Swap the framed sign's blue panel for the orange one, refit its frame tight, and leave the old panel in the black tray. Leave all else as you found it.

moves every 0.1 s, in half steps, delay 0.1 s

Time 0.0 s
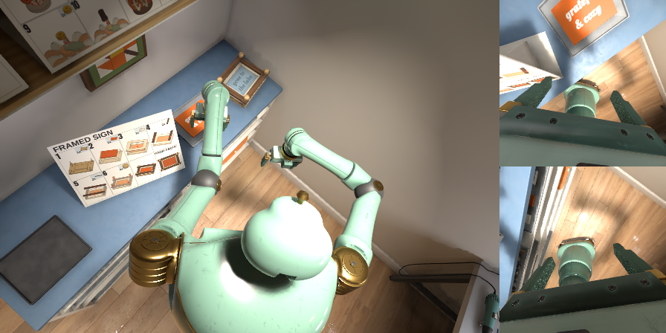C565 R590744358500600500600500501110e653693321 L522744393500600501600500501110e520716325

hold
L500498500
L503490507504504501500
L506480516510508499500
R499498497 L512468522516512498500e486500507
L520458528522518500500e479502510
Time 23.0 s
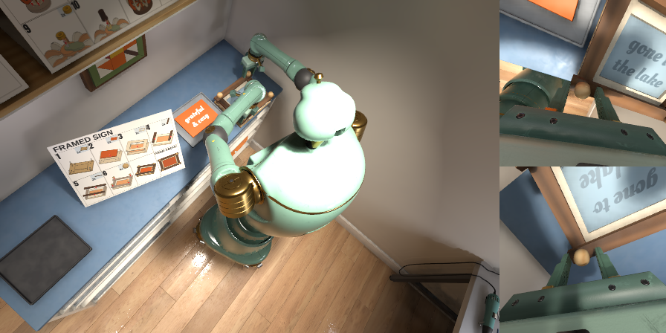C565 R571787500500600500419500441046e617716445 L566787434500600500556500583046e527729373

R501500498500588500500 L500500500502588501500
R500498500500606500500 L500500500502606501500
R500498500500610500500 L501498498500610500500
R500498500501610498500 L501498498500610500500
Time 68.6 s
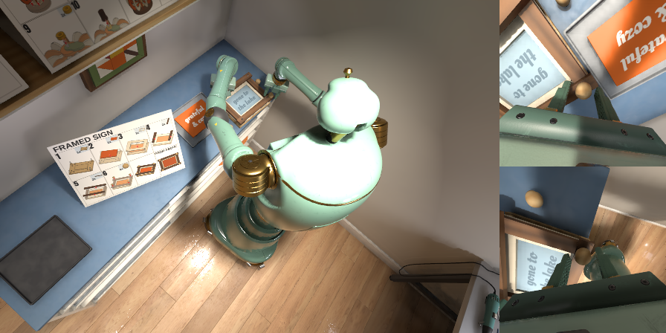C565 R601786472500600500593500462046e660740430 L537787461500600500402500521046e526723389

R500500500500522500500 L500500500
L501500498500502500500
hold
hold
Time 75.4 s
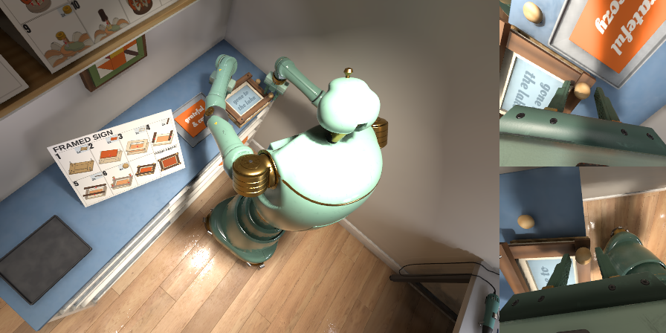C565 R600786471500600500584500446046e659740430 L536787461500600500408501539046e526722390

hold
hold
L501500498
hold
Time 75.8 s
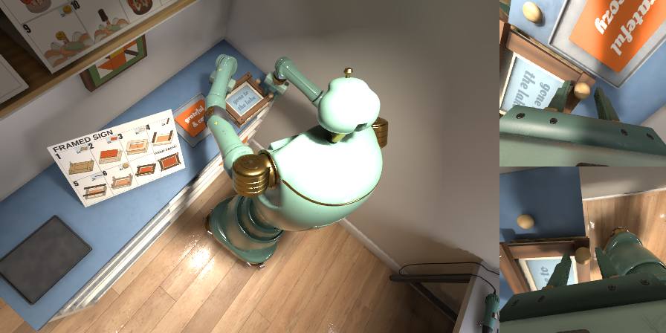C565 R600786471500600500584500446046e659740430 L536786461500600500408500539046e526722390

hold
hold
L502500501
R500498500502502501460 L502500501502502501460
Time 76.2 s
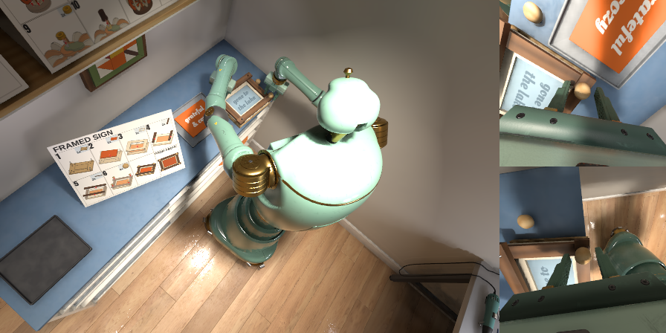C565 R600786471500600500584500446046e659740430 L536787461500600500408500539046e526722390

R500500500502502501460 L501500498502502501460
R498500499500500500468 L501500498500500500465
R498500499
R498500499500492500500 L500500500500492500500
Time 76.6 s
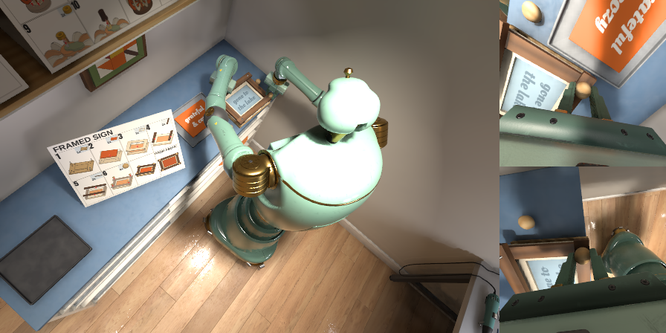C565 R600786471500600500584500446027e660740430 L536787461500600500408500539027e526722390

R498500499500454500500 L501500498500454500500
R498500499500414500500 L501500498500414500500
R498500499500396500500 L503500499500398500500
R498500499500392500500e499500502 L503500499498394499500
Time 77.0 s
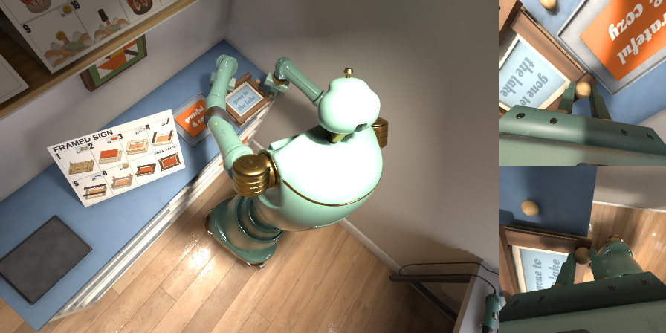C565 R600786471500600501597500476027e660739430 L536787461500600500400500507027e526723390

R497500501500392500500 L503500499498392499500
R497500501500392500500 L503500499500392500500
R496500499500392500500 L504500501500392500500
R496500499501392498500 L504500501501392498500
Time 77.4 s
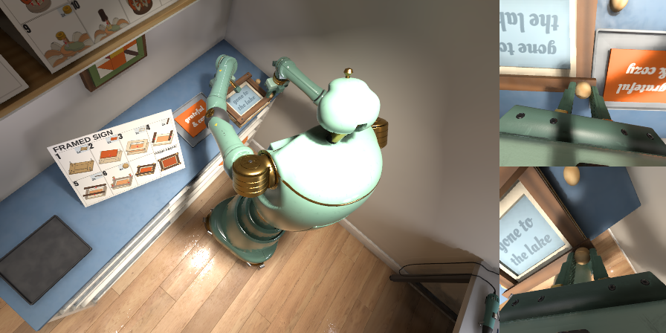C565 R601786472499600501578500562027e661738431 L536787461500600500434500425027e527724389

R496500499501390498500 L506500502501392498500
R494500498500390500500e497500501 L506500502499392497500e502500501
R495500497500392500500 L506500502501394498500
R495498497500392500500 L506500502501394498500
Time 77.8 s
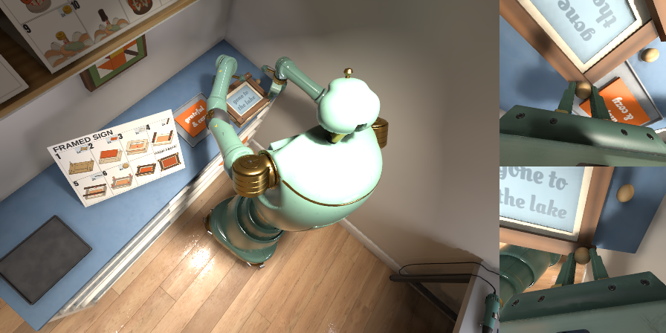C565 R601786472500600501508499600027e662737432 L536787461499600500509500400027e527725389

R495498497498392499500 L507500500501392498500
R495498497497394501500 L507500500501392498500
R495498497499392502500 L506500502501392498500
R495498497499390502500e497502498 L506500502501394498500
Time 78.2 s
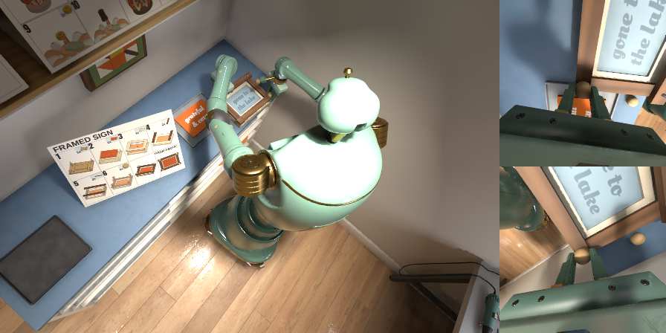C565 R601786472500600501433500575027e662736433 L536787461500600500579500439027e529726389

R495498497497392501500 L504500501501394498500
R495498497498392499500 L504500501501392498500
R497498498500392500500 L504500501501392498500e501502503
R497498498499392502500 L504500501500392500500
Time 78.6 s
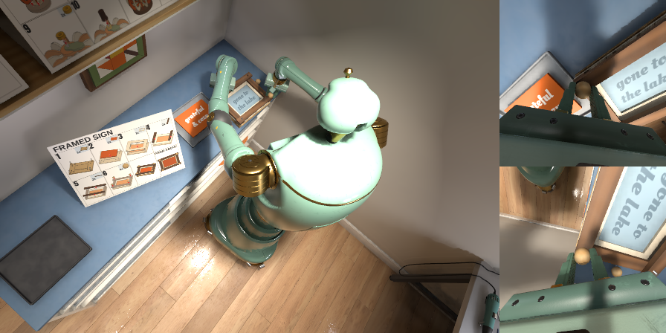C565 R601786472500600501401500513027e662736433 L536787461500600500600500505027e530726389

R498498499498392499500 L503500499501392498500
R498498499498392499500 L503500499501392498500
R500498500500392500500 L503500499498392499500
R501498498499394502500e501502498 L501500498498394499500
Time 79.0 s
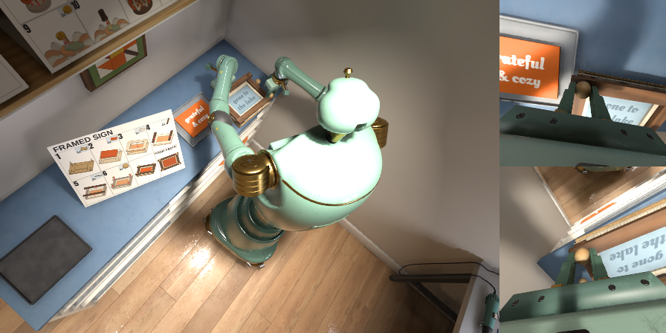C565 R600786472500600500424501435027e662735434 L536787461500600500564500577027e531727389

R501500498500394500500 L501500498500394500500
R500500500500402500500 L501500498500402500500
R500498500500438500500 L499500497500438500500
L499498497
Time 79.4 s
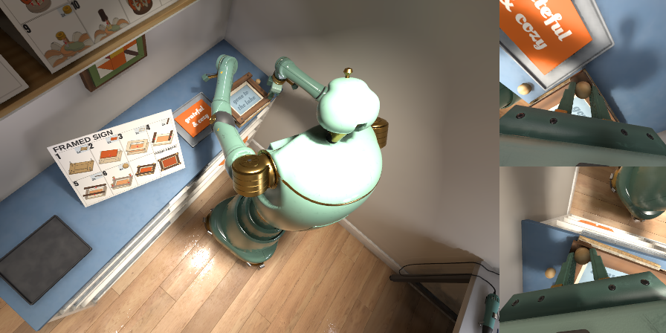C565 R600786472500600500492500400027e662735434 L537786461500600500490500600027e533728389

R500490500 L499492497
R500482500 L501484498
R501476498 L501476498
R501472498 L500470500
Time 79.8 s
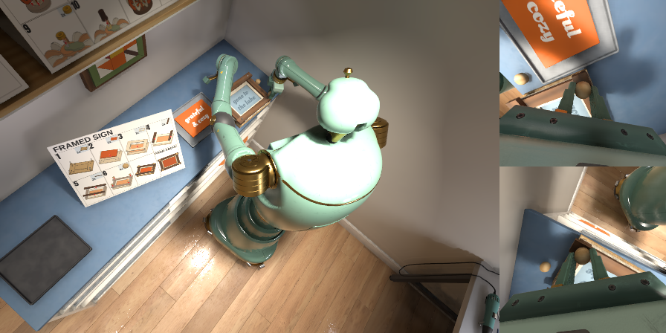C565 R600784472500600500501500400027e663734434 L537785461500600500482500598027e533728388

R500470500 L498470499
R500472500 L500472500
R501482498 L501482498
hold
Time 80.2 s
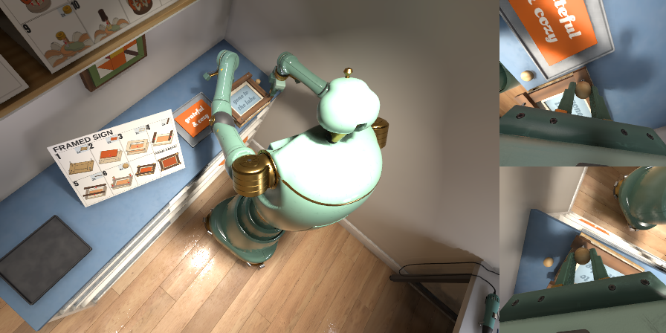C565 R600777472500600501501501400027e664731436 L537778461500600500482500598027e533728388

hold
hold
hold
hold
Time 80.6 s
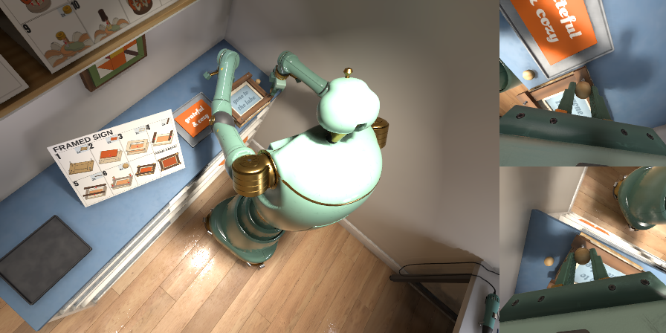C565 R601777472500600500501500400027e664731436 L537778461500600500482500598027e533728388

hold
hold
R499500502500518500500 L502498494500508500500e491504496
R499500504500542500500 L502498487500518500500
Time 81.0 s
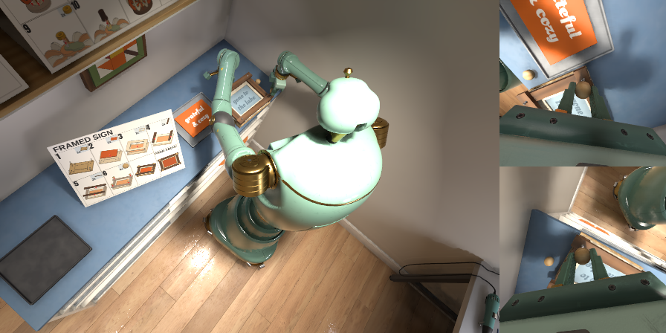C565 R601777472500600500499500400027e664731437 L537778461500600500483500599027e532728388

R500498507500566500500 L502500479500530500500
R501498510500586500500 L504500476500540500500
R501500513502600501500e494498501 L506500473500546500500
R499500512502604501500e493498500 L506500470498546499500
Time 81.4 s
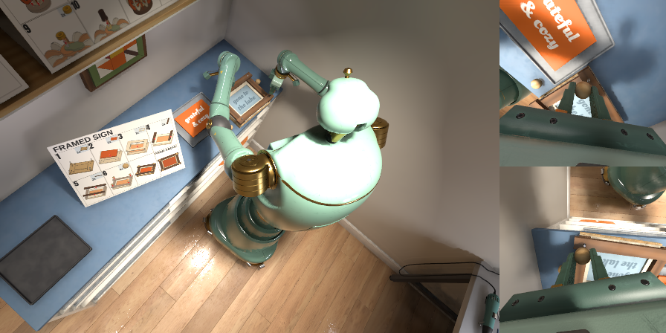C565 R600777473500600500455500411027e663730437 L537778457500600501504499600027e530732385

R499500512500608500500e493496503 L507500468498548499500
R499498512500608500500 L507500468500548500500
R499500512502608501500 L506500470500548500500
R501498513502608501500 L504500469499548502500
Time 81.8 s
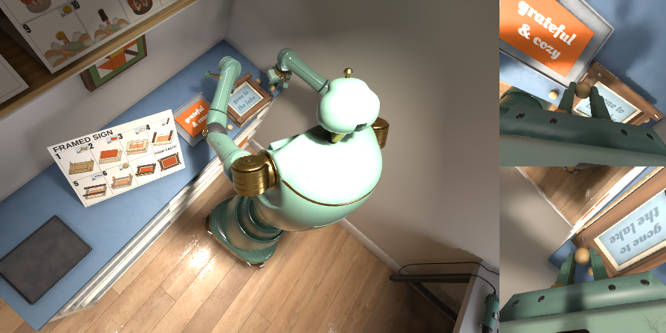C565 R600778477500600500402500482027e662729438 L539778450500600501544499590027e526738378

R501498513500608500500 L507500468499548502500
R501500513500608500500 L506498470498548499500
R499500512500610500500 L506500470498550499500
R499500512500608500500 L506500470500548500500
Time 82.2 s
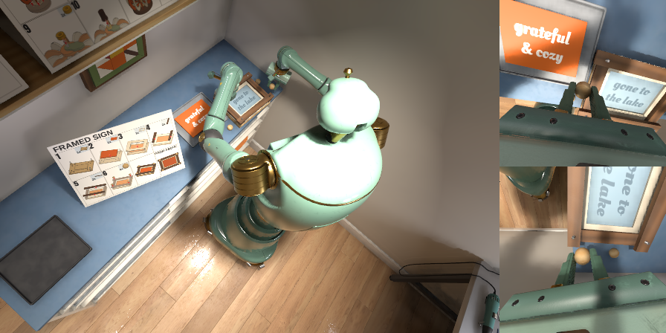C565 R600778480500600500420500561027e661728439 L540778443500600501574500567027e523741374

R499498512500608500500 L507500468500548500500
R501498513502608501500 L506500470500548500500
R501500513502608501500 L506498470498548499500e472498484
R501500513500610500500 L507500468497548501500e468496483
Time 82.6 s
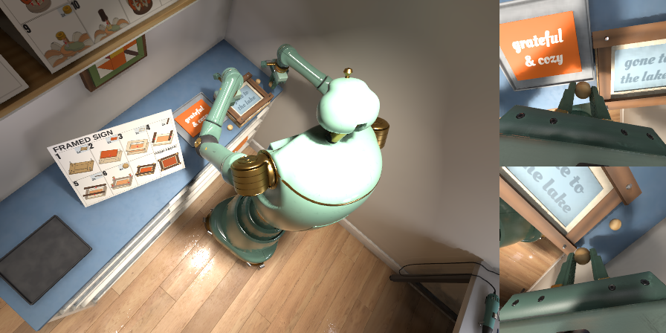C565 R600778483500600501491499600027e659726440 L541778437500600501593499536027e519743369

R499500512500608500500 L506500470500548500500
R499500512502610501500 L506500470500548500500e475498483
R499498512502608501500 L507498471500548500500e471492485
R499498512499606502500 L506498470498548499500
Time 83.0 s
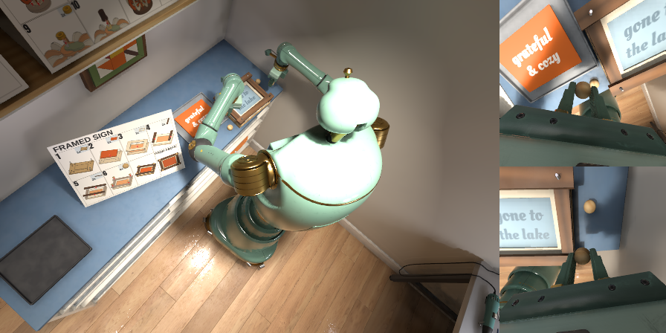C565 R600778485500600501560499580027e658725441 L542779431500600501600500504027e515743366

R501500513499610502500e488502499 L507500468498548499500
R501500513502610501500 L507500468500548500500e482500483
R502500511503608499500 L506500470499548502500e475492488
R499502512500606500500 L506502470500548500500
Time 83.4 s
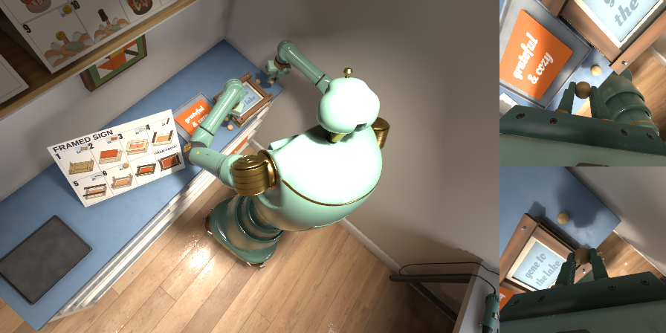C565 R600778489500600501600500500027e655725441 L544778423500600501593500462027e509742362

R499520512500594500500 L505520475500542500500
R501540510502576501500 L503544478500534500500
R502562504502544501500 L503566488500520500500
R500574500502516501500 L501574496
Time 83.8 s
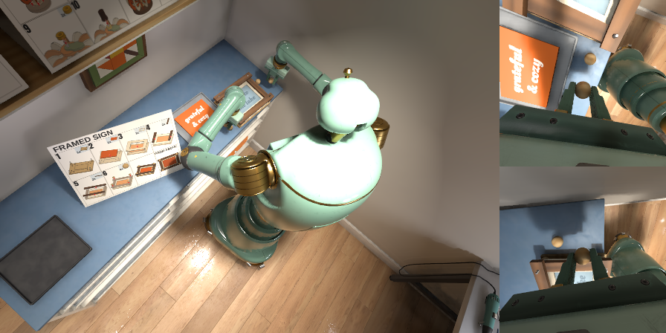C565 R600783491500600500582500443027e652725440 L545784418500600500579500439027e509745357

R501566498 L500566500
R501548498 L500550500
R501534498 L501534498
R499522497 L501522498
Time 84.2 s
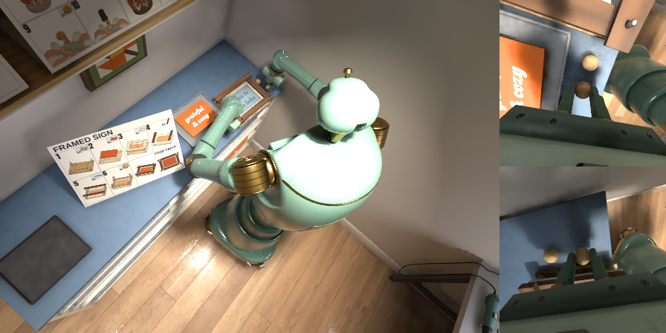C565 R600798491500600501577501437027e648729437 L545799418500600500577500436027e515751352

R500516500 L500516500
R500516500 L498516499
hold
L501502498
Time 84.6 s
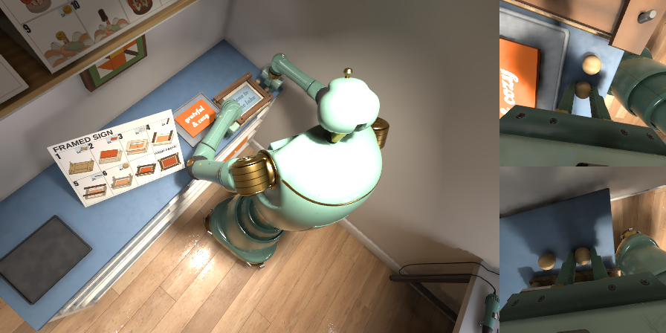C565 R600801491500600501578501437027e646729437 L545802418500600501577500436027e515752351

hold
hold
hold
hold
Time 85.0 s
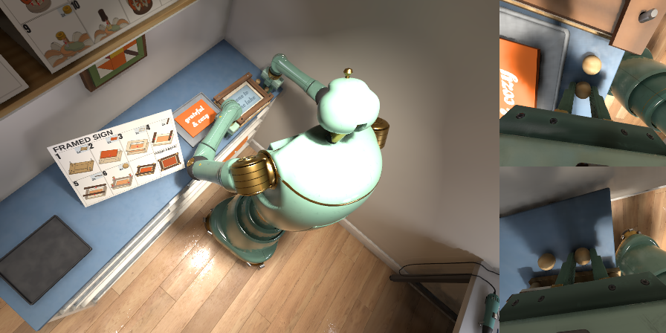C565 R600801491500600501578501437027e646729437 L545802418500600501577500436027e515752351

hold
hold
hold
R501502498498500499519 L501502498500500500519
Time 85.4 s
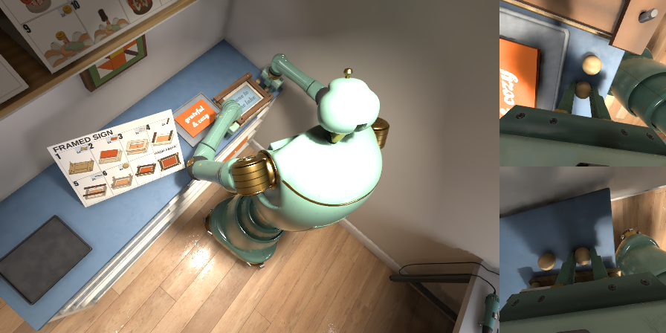C565 R600801491500600501578501437027e646729437 L545802418500600501577500436027e515752351

hold
R498500499500500500500
hold
R500490500 L500490500
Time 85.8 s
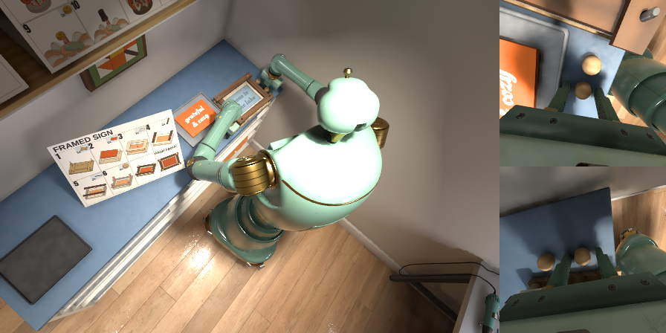C565 R600802491500600500578500437046e646729437 L545803418500600501577500436046e515752351

R502476501 L500476500e502498504
R500466500 L500466500
R501464498 L501464498
R501462498 L498462499
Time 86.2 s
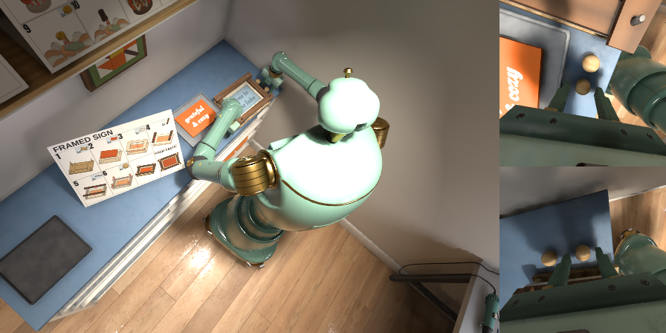C565 R600797491500600501578500437046e648729437 L545798418500600501577500436046e515751352

R500458500 L499458502
R498446499 L500444500
R497428498500496500500 L501424498
R485428490500470500500 L504428501498498499500
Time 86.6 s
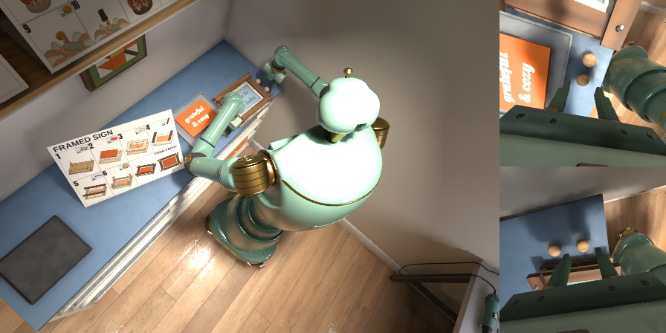C565 R600788491500600501578500437046e651727439 L545788418500600501577501437046e512748354

R465448477500432500500 L508450503497496501500
R450472466498406499503 L508474506497494501503
R444482465498396499500 L508488506500492500500
R444486462498392499500 L509492504501492498500
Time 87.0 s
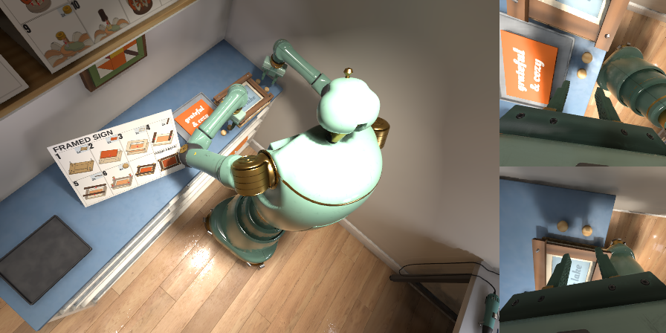C565 R594776487500600501597501477049e650725440 L546777419500600500579500439049e507742360

R444488462500394500500 L512494503500492500500
R444488462500394500503 L511494505500492500503
R445488463498396499500 L508492506500492500500
R444488462498394499500 L508492506500492500500
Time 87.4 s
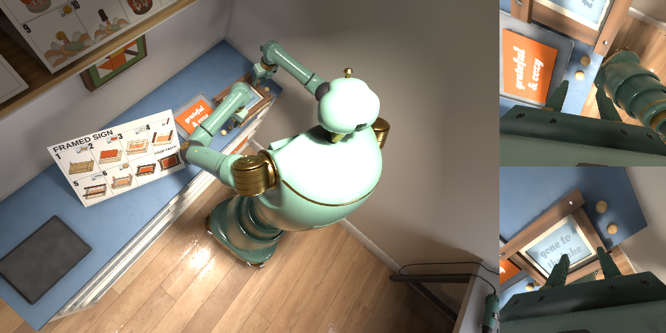C565 R580773477500600501577500564052e640724439 L549776420500600501583500445052e508740363

R445488463500394500500 L509494504500492500500
R445490463500394500503 L511494505500492500503
R445488463500394500500 L511494505500492500500
R445488463500394500500 L511494505500494500500
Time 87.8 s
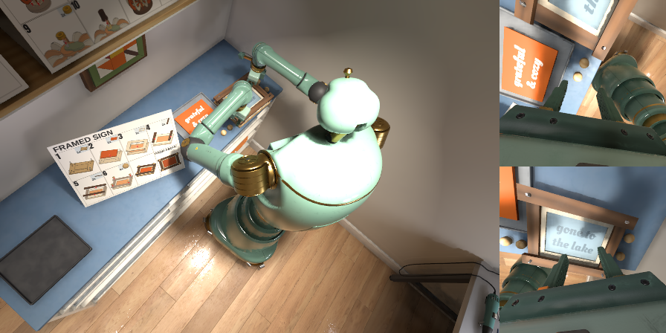C565 R567771469500600500507500600055e631722436 L551774421500600500586501450055e509739366

R445488463500394500500 L509494504500494500500
R445488463500396500503 L509494504500492500503
R449488465500402500500 L509494504501492498500
R459490472500418500500 L508494503501494498500
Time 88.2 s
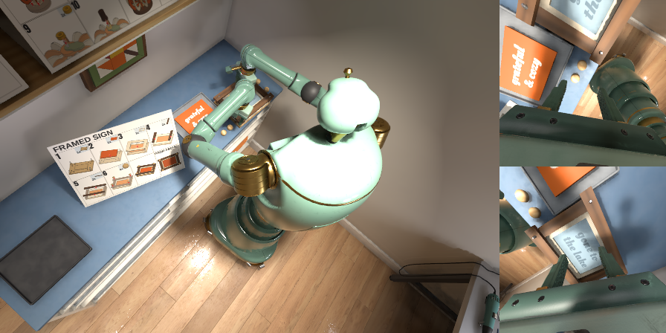C565 R555769461500600500433500575058e620719432 L553773422500600500589500455058e509738368

R470494480502440501500 L505496503500496500500
R480496487502462501500 L505498503
R492496494500484500500 L503498499
R499498497 L501498498
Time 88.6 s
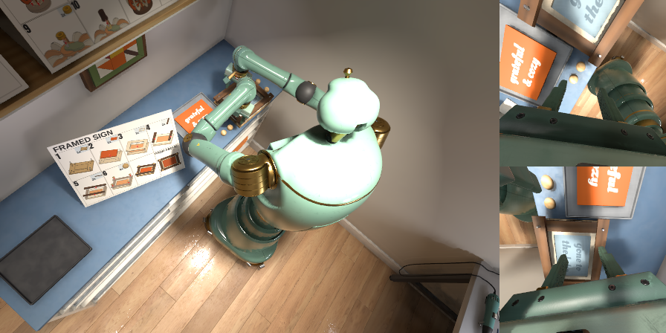C565 R549767458500600501410500544058e617717430 L554773423500600500590500457058e510737369

hold
hold
hold
B500500499
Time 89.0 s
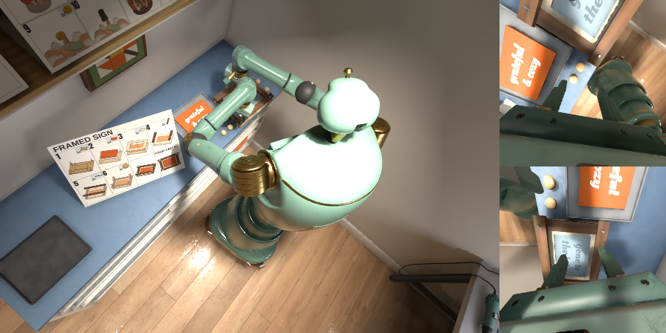C565 R549767458500600501410500543058e616717430 L554773423500600500590500457058e509737369

B503500492
B508499480
B512498467
B516497457
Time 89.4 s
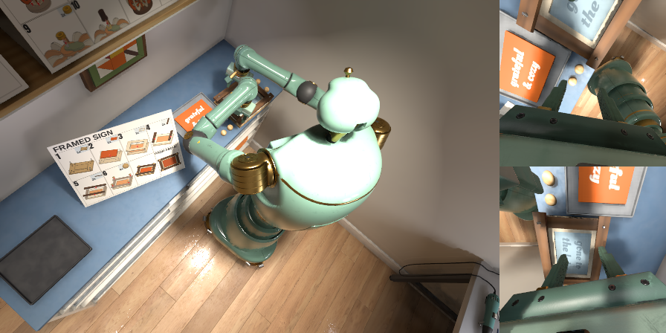C565 R552767460500600501411500546058e619717432 L556772426500600501589500454058e510737373

B519496450
B521496445
B521496445
B519496450
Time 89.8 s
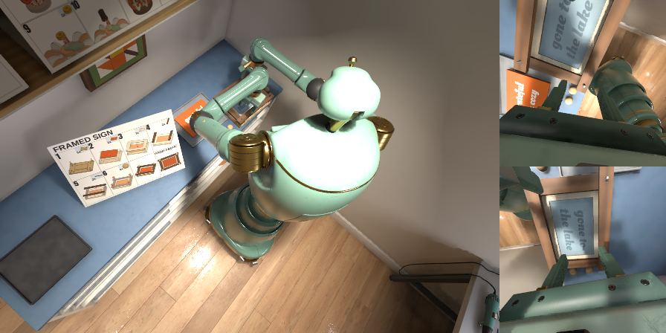C565 R573767478500600501420500560058e635717438 L570773443500600500580500440058e517737402

B516497458
B511498470
B506499483
hold
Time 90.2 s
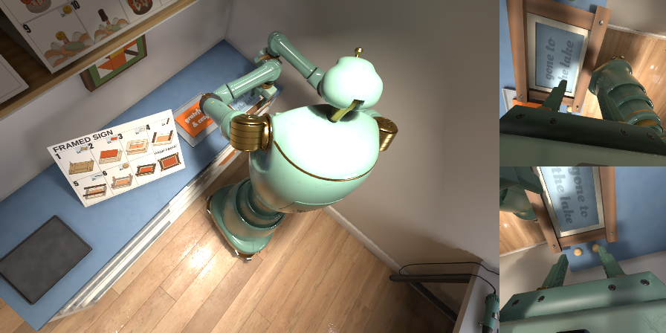C565 R588768487500600500427500569058e644717441 L582773453500600500573500431058e523737415

hold
hold
hold
R499498502 L502518501
